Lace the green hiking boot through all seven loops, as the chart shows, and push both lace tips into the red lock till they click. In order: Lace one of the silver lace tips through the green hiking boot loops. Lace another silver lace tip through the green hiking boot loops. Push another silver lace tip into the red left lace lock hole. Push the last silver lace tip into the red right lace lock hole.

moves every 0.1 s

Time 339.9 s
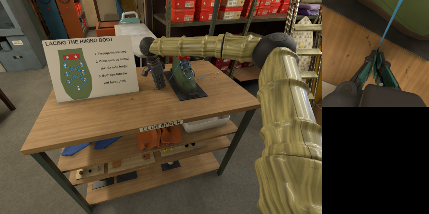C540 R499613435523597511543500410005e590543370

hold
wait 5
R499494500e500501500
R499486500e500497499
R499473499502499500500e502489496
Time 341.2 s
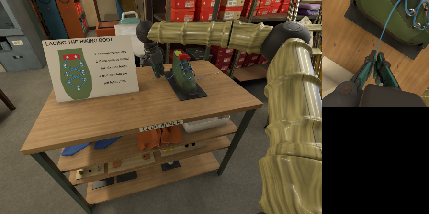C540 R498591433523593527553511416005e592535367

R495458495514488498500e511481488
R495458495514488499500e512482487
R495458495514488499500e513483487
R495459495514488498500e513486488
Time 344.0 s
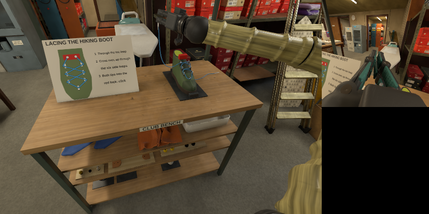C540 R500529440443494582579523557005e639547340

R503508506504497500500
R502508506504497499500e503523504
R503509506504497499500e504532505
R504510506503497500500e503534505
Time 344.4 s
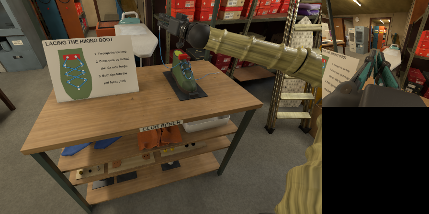C540 R502533443439490579577519561005e641556341

R505508505503497500500e502533504
R504507505504497500500e501529503
R504507505504497500500e500529503
R503507506504497500500e501527502
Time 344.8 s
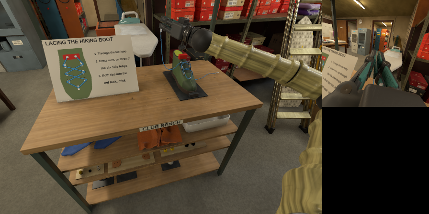C540 R503536445436487575574516566005e642569343

R503507506504497500500e500525502
R503507505504497500500e500523502
R503508505503497500500
R504509506504497500500
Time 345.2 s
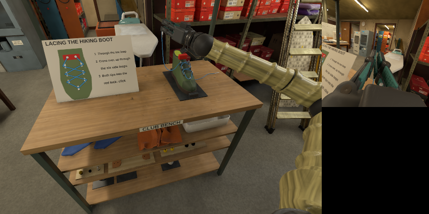C540 R505539448432483572571512570005e642578343

R506512508505496499500
R509515510506495499500
R510515511507494500500
R515517510507494500500
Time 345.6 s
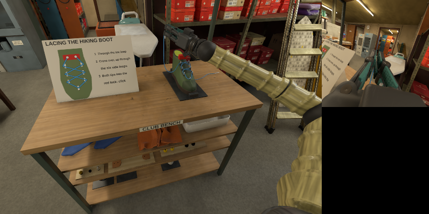C540 R509546452427477564565505576005e642588343

R526520509506495499500
R537519504505496499500
R542518499e523501474
R538518497e522494475
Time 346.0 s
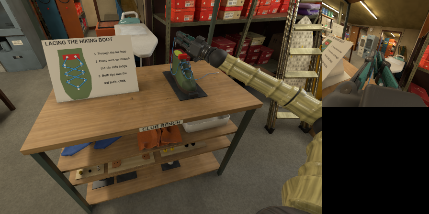C540 R525554453424474559562500579005e648593335

R527518497e516495481
R515517498e509501488
R505514499e503504495
R500509500e501503498
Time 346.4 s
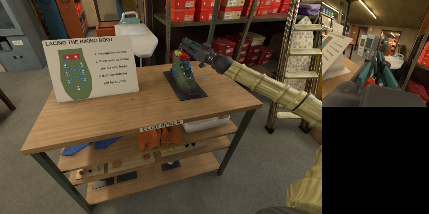C540 R531561453424474560562500579005e653593329

hold
hold
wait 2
R499500499
R499503498
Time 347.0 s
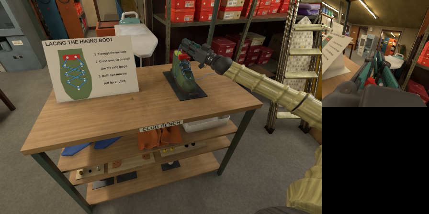C540 R531562453424474560562500579005e653593329

R499505498
R499505499e501499499
R499504500
hold
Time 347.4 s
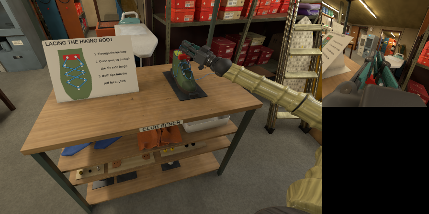C540 R531564453424474560562500579005e653593328

hold
R499504500
R499507500
R499509500e501498499
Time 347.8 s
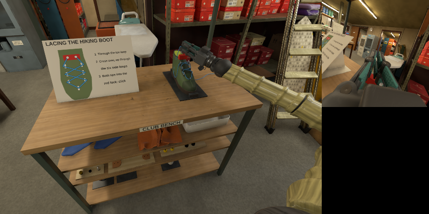C540 R531565453424474560562500579005e653594328

R499508500
R499510500
R499512500
hold
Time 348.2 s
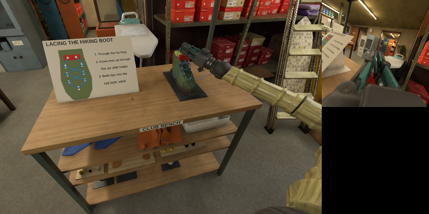C540 R531567453424473559562500579005e653595328

hold
hold
R499502500
R499499500
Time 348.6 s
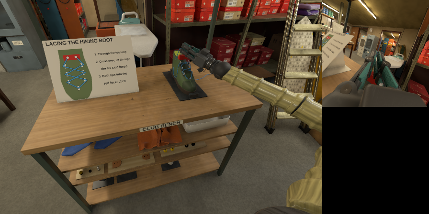C540 R531567453424473559562500579005e653594328

R499498500
hold
hold
R499498499500500500510
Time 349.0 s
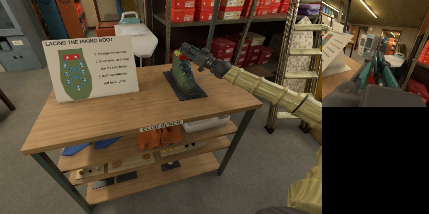C540 R531566453424475560562500579006e653593328

hold
hold
hold
Re501495500
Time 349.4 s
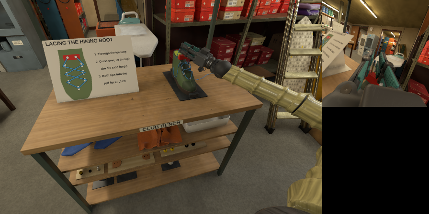C540 R531566453424474560562500579016e653593328

hold
Re501492500
hold
Re501490500
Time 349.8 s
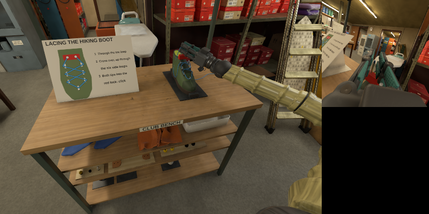C540 R531566453424474560562500579016e654590328

hold
Re501490500
hold
Re500491501
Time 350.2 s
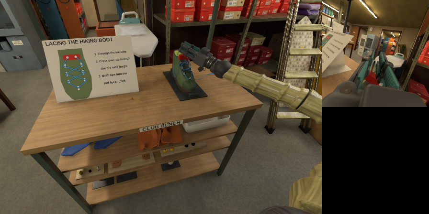C540 R531566453424474560562500579016e654586328

hold
Re501491500
hold
R499498499501499500500e501491500
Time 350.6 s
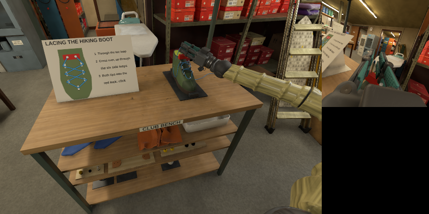C540 R531566453424474560562500579016e654583328

Re500490501
hold
Re501493501
hold
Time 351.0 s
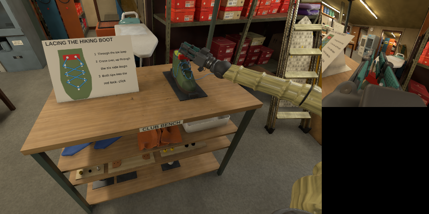C540 R531566453424474559561500579016e654579328

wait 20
R499499499
hold
hold
R499499500
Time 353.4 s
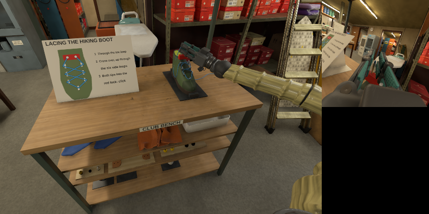C540 R531566453424474559561500579016e654579328

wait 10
R499499499
hold
hold
hold
R502500498
R506499495
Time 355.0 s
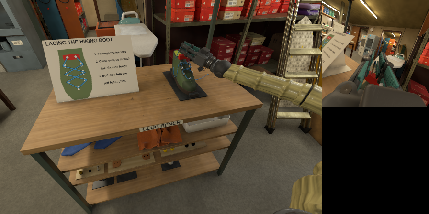C540 R531566452424474559561500579016e655579328

R512494489
R517488485500500499500
R522482481500499498500
R525477479500498496500
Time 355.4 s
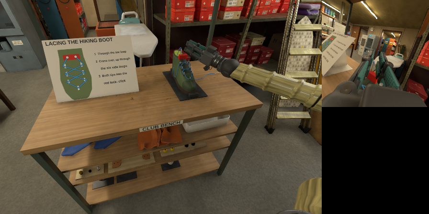C540 R537563448423475559561499579016e660577320

R526480478500496492500
R525487478499493488500
R526494478499491485500
R529498476498490481500
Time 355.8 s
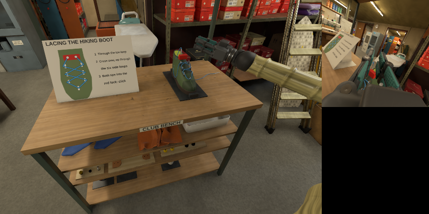C540 R547556439418482555556494582016e665574311

R533504471497488476500
R536514469495486471500
R539523474494483464500
R542530480494480457503
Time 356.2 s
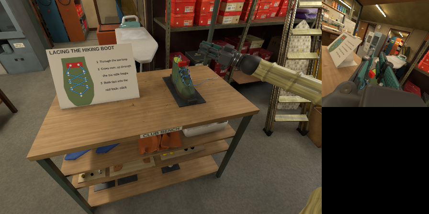C540 R552561436416484551553490584016e667576306

R542541490494476450503
R541553502494472444500
R538564515493468437500
R534573526492463432500
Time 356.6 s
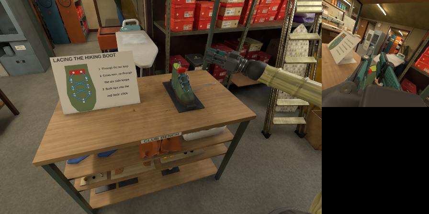C540 R560570435416488552554488584019e669577301

R531583538491459426500
R529586549489455421500
R527583560487451417500
R526583570485448412500
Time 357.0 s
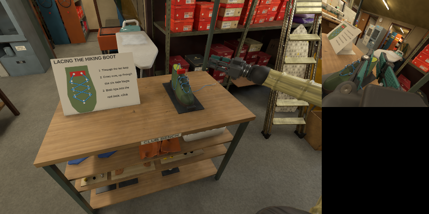C540 R567579435416495554554479582019e670573297

R523587578481444408500
R520596586477441405500e457509588
R519596594473438402500
R520590602469436399500
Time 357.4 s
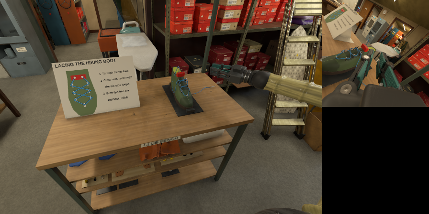C540 R573592438418505557552464577019e669569297

R520590606463434396500
R518589612456432395500
R518581616448432394500
R515574616438433394500
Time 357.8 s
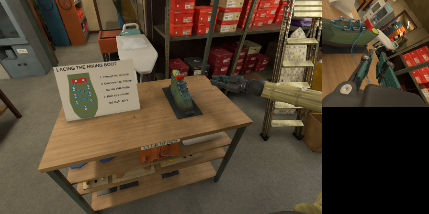C540 R579614445426519565542438566019e667569301

R511556619429435395500
R501540612414439402500
R498540609409440403500
R492542602399443410500e090377788
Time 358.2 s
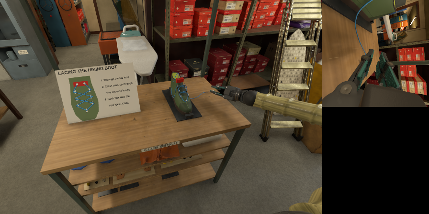C540 R587635454442527577526417549019e665581305

R489543597395444414500e041414795
R500508608e052398788
R496511499498499501496
hold
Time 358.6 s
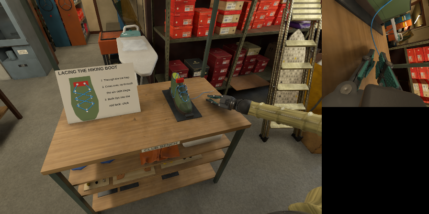C540 R582650450438529573530423556016e665588307

hold
hold
R500503499
R501502499
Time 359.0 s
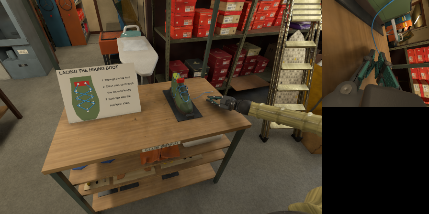C540 R583650451438529573530423557012e666588308

R501497499e500493500
R501489499e500485500
R500478499e500479500
R498472498e501476499
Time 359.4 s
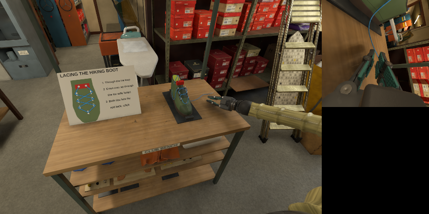C540 R584651450437529572530424557014e665586307

R497475498e500479500
R496478499e500481500
R496479499e499482501
R496476499e499481501
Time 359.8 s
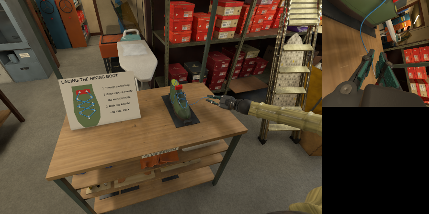C540 R581650449437529572531424557016e663586306

R497477499e499480501
R497482499e499483502
R497490499e499491501
hold
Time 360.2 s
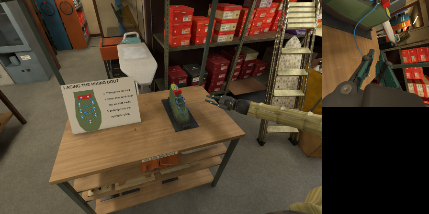C540 R579651449437529572530424557016e662587306

hold
hold
hold
hold
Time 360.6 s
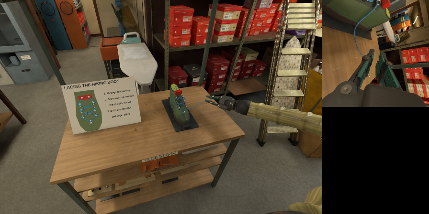C540 R580651449437529572530424557016e663587307

hold
R501501501
R501501502
R501501503500501500500
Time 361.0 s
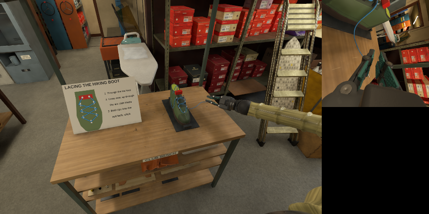C540 R581651450437529572530424557016e664588307

R501501504500502500500
R501500505500503500500
R501500507499504500500
R501500507499504500500
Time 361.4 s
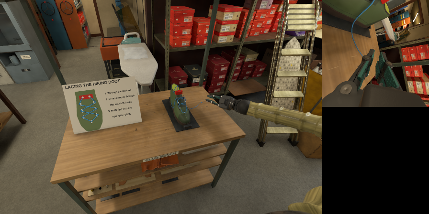C540 R583651453441530575533424556016e664589308

R501500508500504500500
R501500509499505500500
R501501509499505500500e497503505
R501500510499506500500
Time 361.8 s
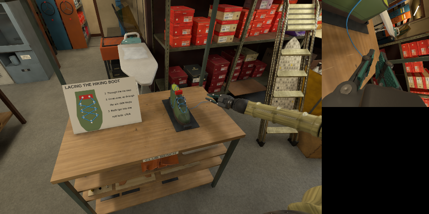C540 R583652456445530578537425555016e663591310

R500501510498506500500
R500503510497506499500
R500501511497506499500
R500502510497506498500
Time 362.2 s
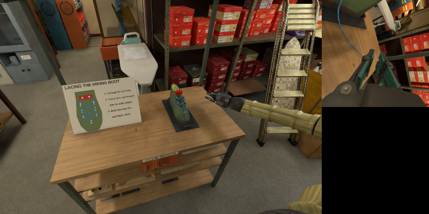C540 R583653461453534581541427554016e660593312

R501503510496506497500e495505508
R502503510496506497500
R501504508495505496500
R501503508495505495500
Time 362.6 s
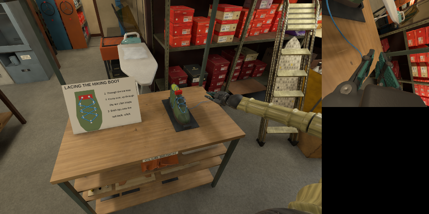C540 R584654466461541583542428555016e658594316

R501503508494504495500
R499505506493504496500
R498504505492503496500
R496505503492502495500
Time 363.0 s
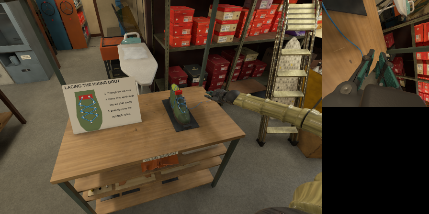C540 R585656469468550581541431559016e656595320

R496503502491501495500
R495503501491500495500e493496511
R496501500491500494500e492494513
R500498500490499492500e493494511
